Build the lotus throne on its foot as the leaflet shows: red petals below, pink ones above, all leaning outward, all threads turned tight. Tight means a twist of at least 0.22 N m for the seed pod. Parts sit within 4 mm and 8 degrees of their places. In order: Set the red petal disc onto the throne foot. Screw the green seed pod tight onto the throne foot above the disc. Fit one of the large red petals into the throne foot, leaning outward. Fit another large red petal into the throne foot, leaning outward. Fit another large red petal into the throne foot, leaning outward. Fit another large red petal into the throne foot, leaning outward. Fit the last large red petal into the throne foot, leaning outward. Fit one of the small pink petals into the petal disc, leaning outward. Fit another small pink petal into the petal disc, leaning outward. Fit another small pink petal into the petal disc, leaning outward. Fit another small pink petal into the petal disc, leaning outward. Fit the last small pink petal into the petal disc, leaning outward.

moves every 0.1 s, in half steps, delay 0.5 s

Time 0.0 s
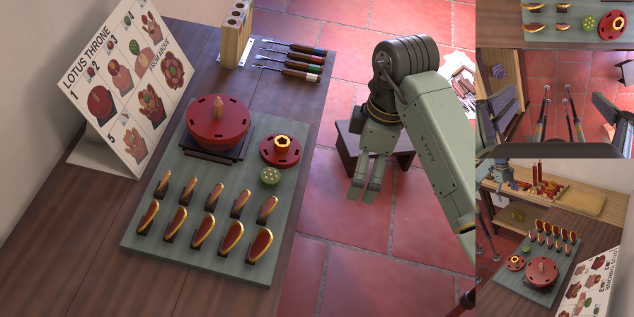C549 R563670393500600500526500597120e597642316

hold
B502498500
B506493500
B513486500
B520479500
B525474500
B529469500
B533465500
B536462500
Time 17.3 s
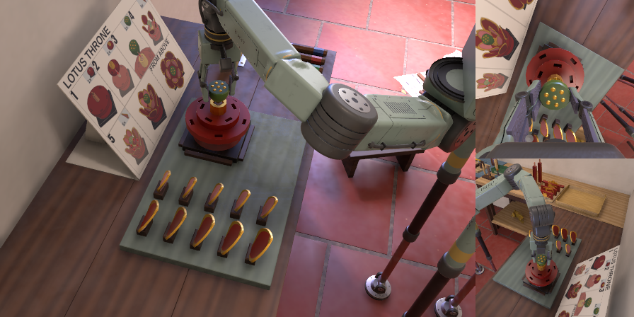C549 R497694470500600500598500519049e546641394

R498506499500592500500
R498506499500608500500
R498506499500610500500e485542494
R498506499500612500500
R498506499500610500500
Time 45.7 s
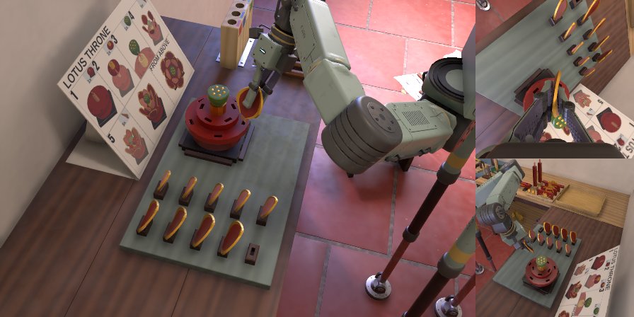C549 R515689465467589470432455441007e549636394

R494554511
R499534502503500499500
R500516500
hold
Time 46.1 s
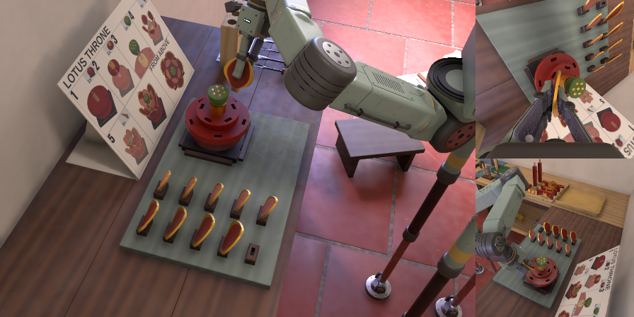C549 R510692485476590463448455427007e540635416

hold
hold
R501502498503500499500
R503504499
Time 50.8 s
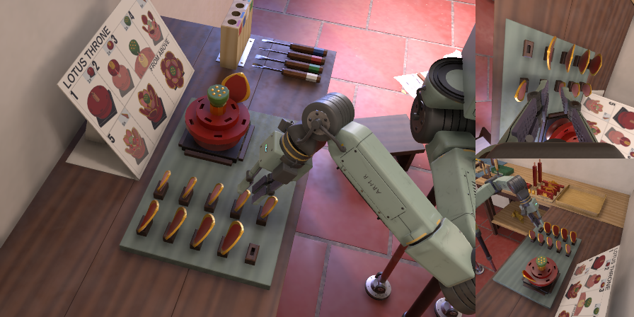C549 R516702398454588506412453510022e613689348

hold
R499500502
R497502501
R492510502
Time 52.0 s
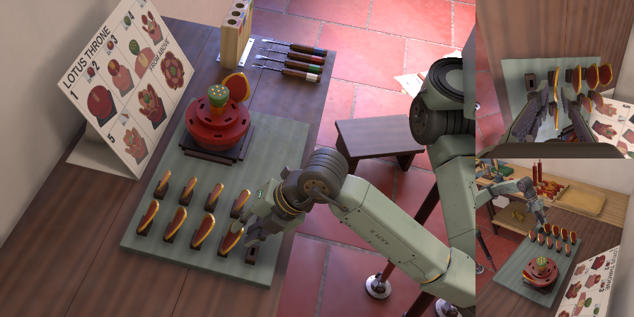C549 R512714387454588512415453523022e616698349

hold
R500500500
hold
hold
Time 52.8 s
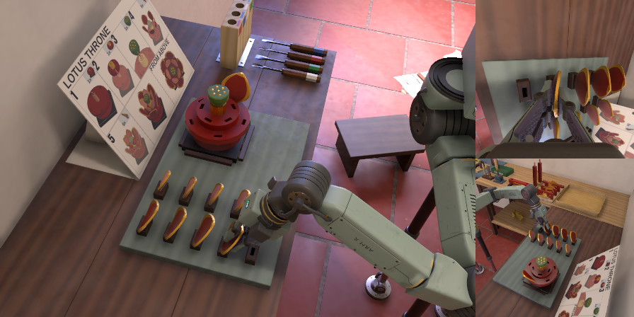C549 R508721388454588512415453523007e614701350

R506408506
R507412526
R507430551
R509456586
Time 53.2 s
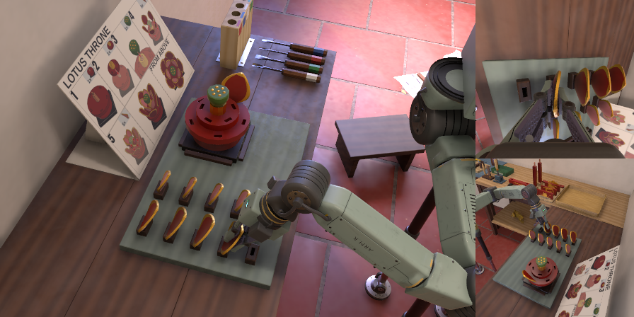C549 R508719388455588512415453523007e614699350

R512476615501500498500e441464505
R512488626499500497500e425460510
R511492633
R512494631501502498500
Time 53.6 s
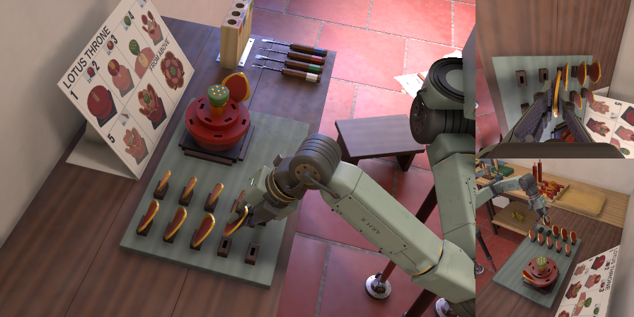C549 R510701392454588512415453523007e609687348

R514500636502502496500
R513508634
R513512629501502498500
R513518617501500498500
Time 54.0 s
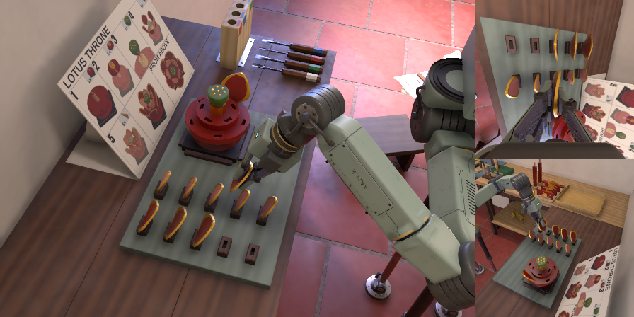C549 R512696416455589511414454523007e594677350

R510522600501500498500
R507522567
R504516536501502498500
hold
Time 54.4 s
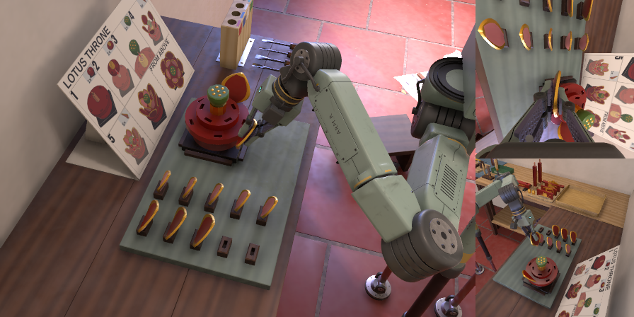C549 R515697445457590511414456524007e572666360

hold
hold
R500500500
hold
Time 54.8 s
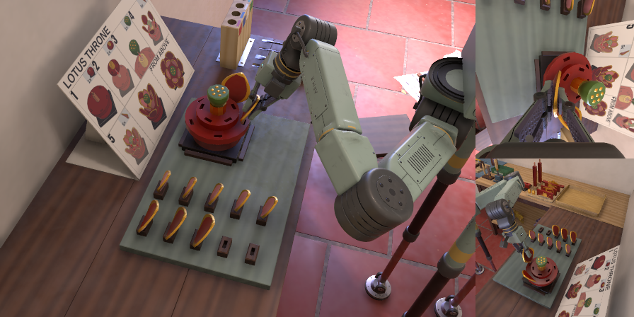C549 R517701464458590511413457524007e559661370

R500504500
R501506498
R501510498
R501512498
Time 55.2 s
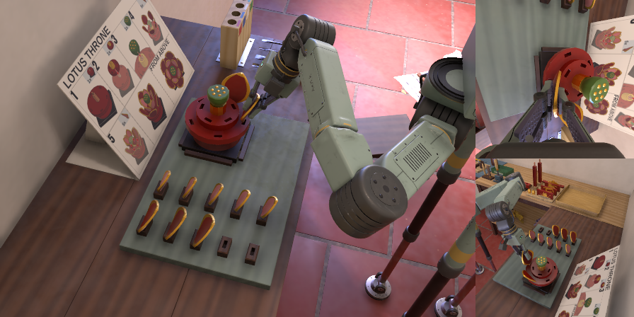C549 R517701464459590512413457524007e559661370

R500516500
R498520499
R497518501
R499510502
R499506502
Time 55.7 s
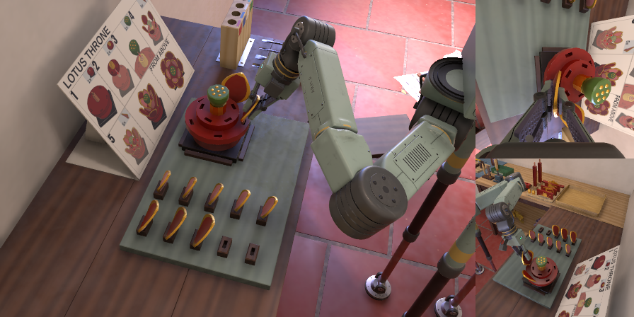C549 R517703464458590511413457524007e559662369

hold
hold
R498502499500500500515
hold
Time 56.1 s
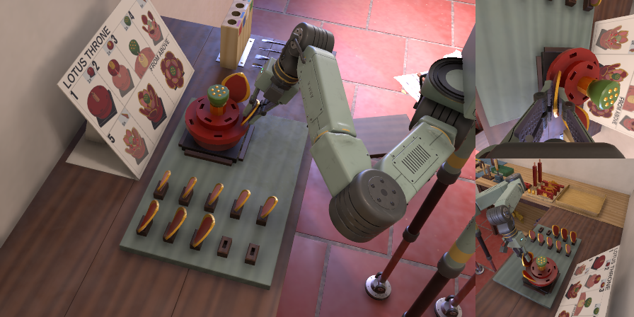C549 R517706464459590511413457524007e559663369

hold
hold
hold
hold
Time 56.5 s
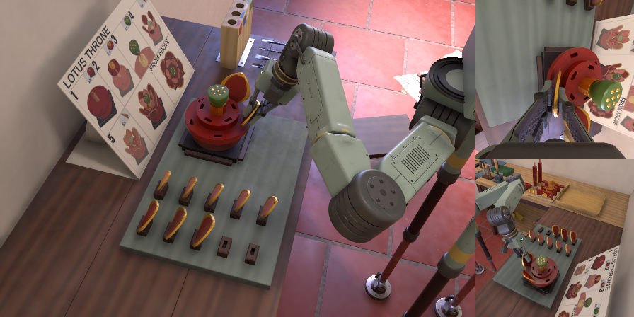C549 R517707464459590511413457524009e559663369

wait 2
R507488499
R515472497
R530444491
R539422482e523472490
R530430464e535488478
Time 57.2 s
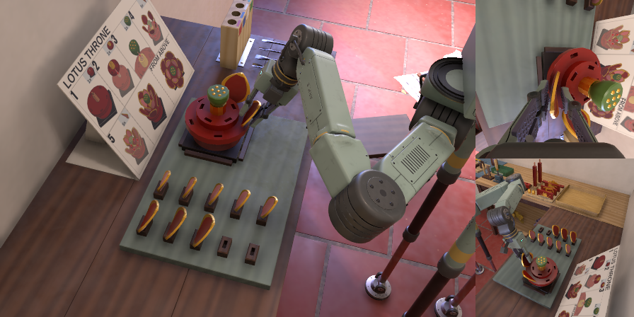C549 R517707464459590511413457524022e559664369

R509460444
R484492415500498500500
R467516392501498503500
R460528379
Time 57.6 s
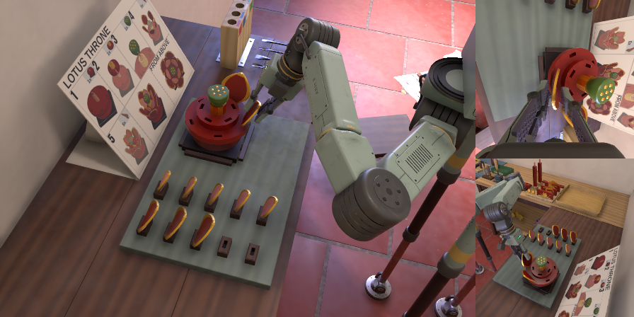C549 R522698463458590511413457524022e562659368

R457530376501500503500
R457530376
R457530376
R455530375498498504500
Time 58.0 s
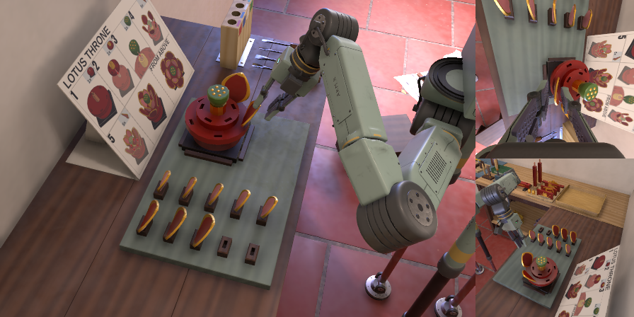C549 R522691448458590511413456523022e576667357

R457530380
R459532390
R462532405499500502500
R472524438
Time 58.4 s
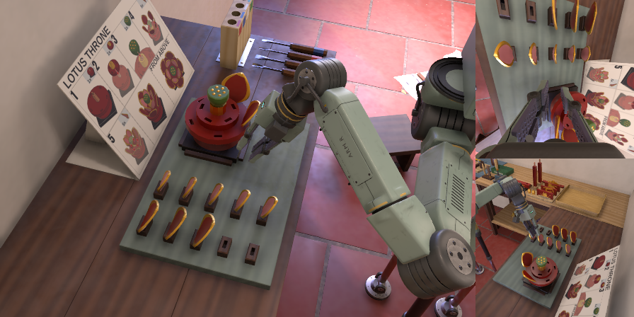C549 R513698421457589513414455523022e594682350

R484516471
R492508489
hold
hold
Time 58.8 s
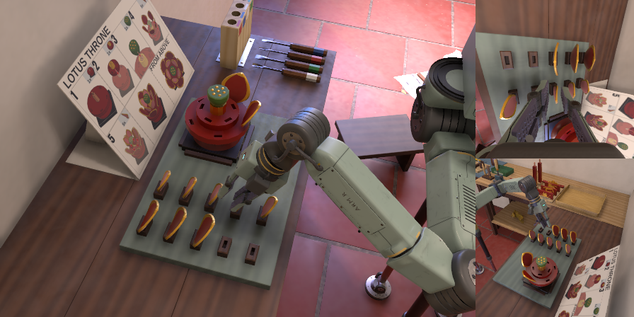C549 R504705396455589512414454523022e603691349

R499500502
R497502501
R494510503
R488522505
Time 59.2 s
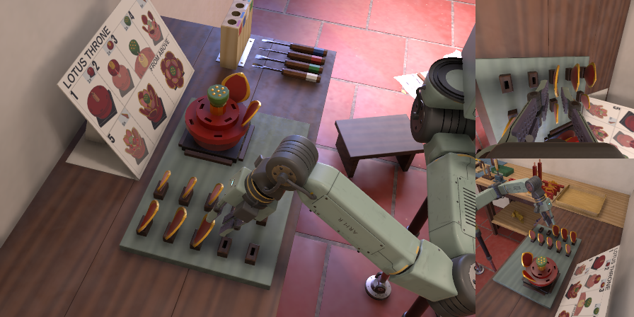C549 R501708390455588512415453523022e603692349

R478540507501500503500
R471550507e486536509
R474548507
R481536506500500500478
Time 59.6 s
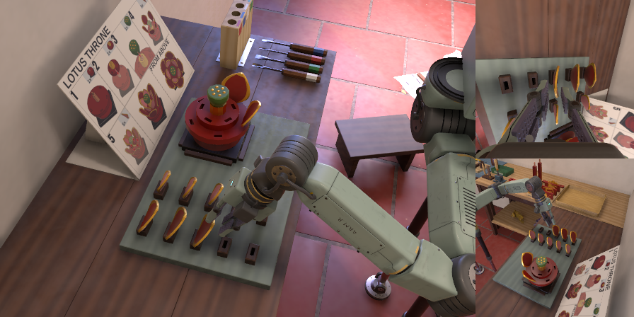C549 R500708390455588512415453523022e603692349

R490520502
R496508500
hold
hold
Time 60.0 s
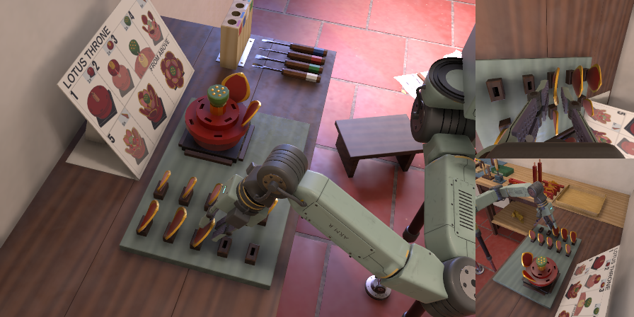C549 R496717391454588513415452523022e600698351

hold
hold
hold
R499488502
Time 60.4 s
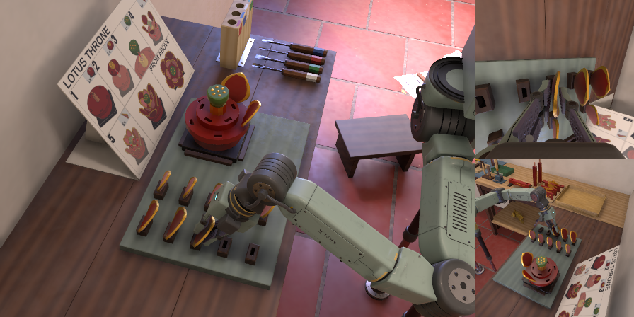C549 R494721392454588512415452523009e599699351

R502470501501498503500
R502436501
R503408504501496503500
R497402519500486500500
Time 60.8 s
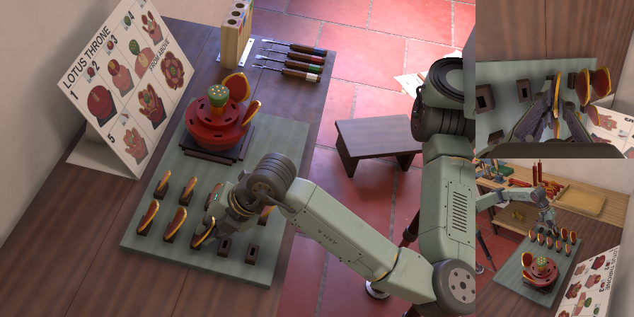C549 R494721392454588512415453523007e599699351

R486410535501470498500
R470436566499446497500
R459464591499424497500e388414540
R453478611498412499500e359414570
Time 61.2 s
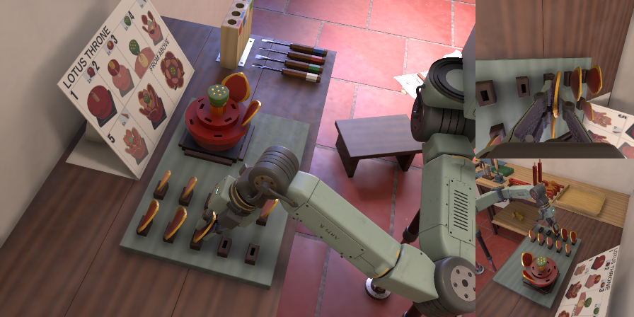C549 R494711392453588512415452522007e597692350

R455482619500406500500e350408599
R464484619500406500500e376376620
R474484618502406501500e395380639
R483480618502406501500
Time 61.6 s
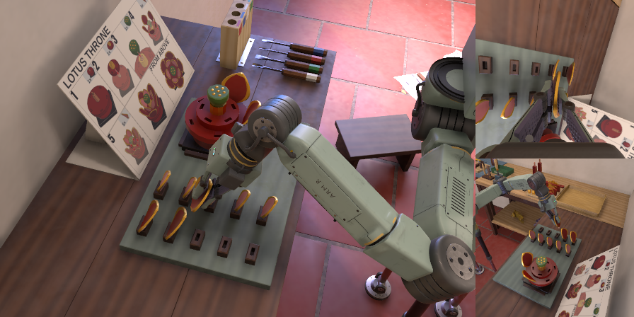C549 R490694402453588498412453496007e580674355

R489482623502406501500e411454659
R498484623502408501500e432462659
R507484628503406504500e455458662
R513488629503406504500e478456662
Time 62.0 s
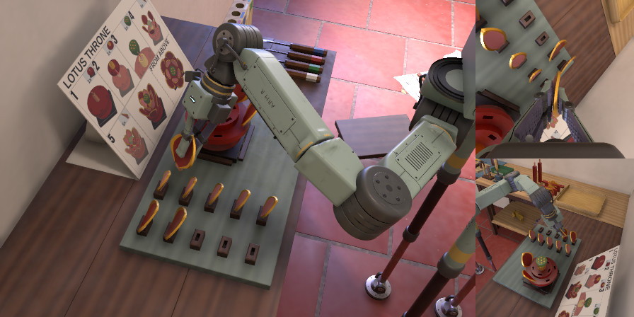C549 R482691425464589471429454446007e557656373

R519492627502408501500e494462657
R519514614504420502500e494492623
R517542593503434504500e488522582
R510566557502458501500e485534537
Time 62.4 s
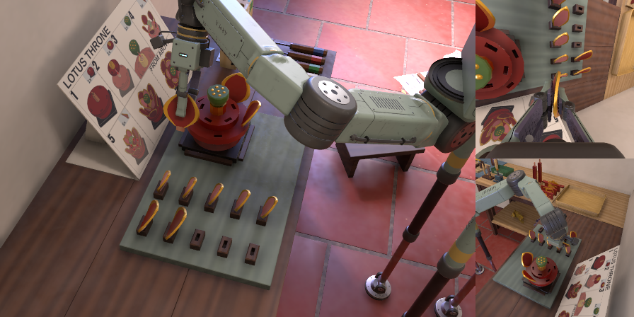C549 R479687451492589455481454413007e539643406

R506570528502478501500
R503556511
R502530501
R500512500
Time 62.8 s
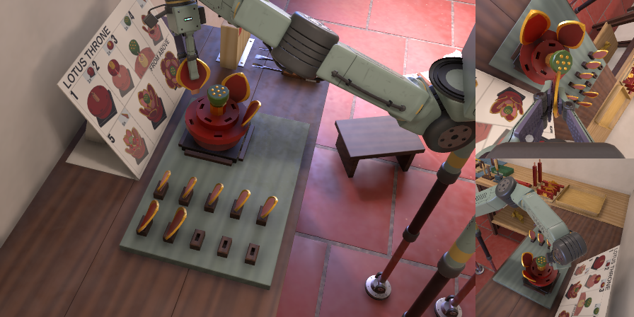C549 R483688480522590461545456422007e535639443

hold
hold
R498504499502500501500
R498508499
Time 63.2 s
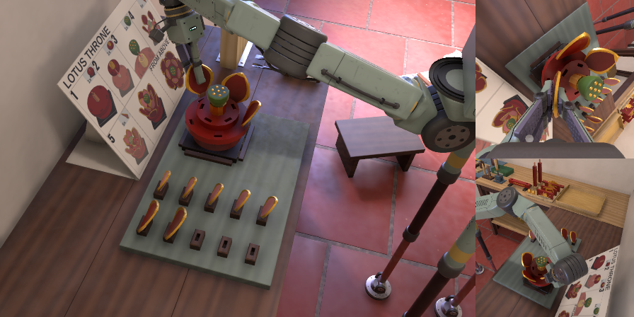C549 R485700486527590466556456430007e533643444

R499510502502500501500
R499512502
R500514500
R501518498
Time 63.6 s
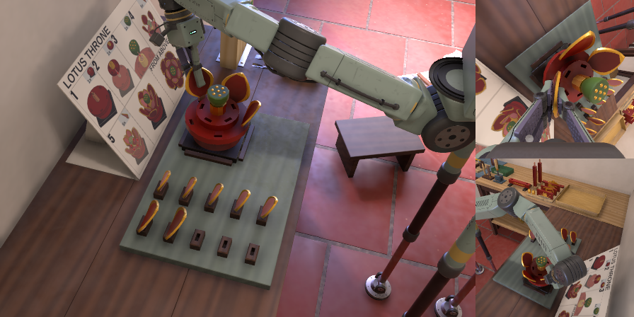C549 R485702486527590466556457430007e532644443

R500516500
R500512500
hold
R500502500
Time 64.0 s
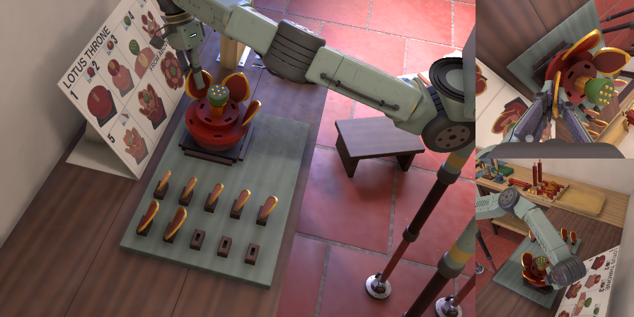C549 R484704486526591467557458429007e532644442

hold
hold
R500502500500500500515
hold
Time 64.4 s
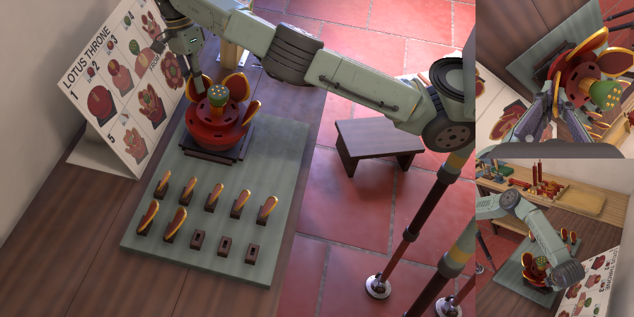C549 R485707486526591467557458429007e532645442

hold
hold
hold
hold
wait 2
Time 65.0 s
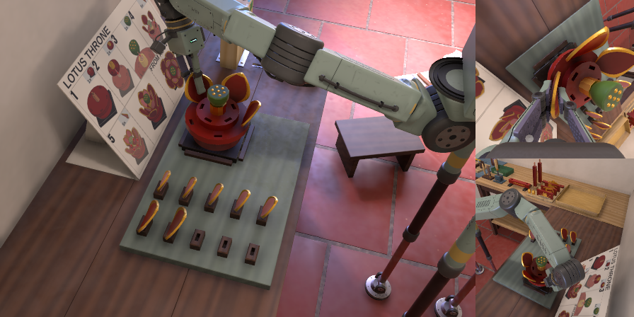C549 R485707486526591467557458429014e531646442

R496490503
R491476509
R482450522
R475428530e509496573
R477430526500504500500e521482581
R483442516500508500500e530472577
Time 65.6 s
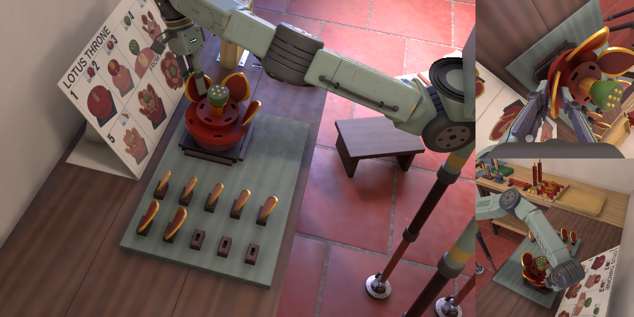C549 R484707486526591467557458429022e531645442

R491464482500524500500
R500488444500542500500e514446439
R505504417498556499500e505454387
R507506409498564499500e503472366
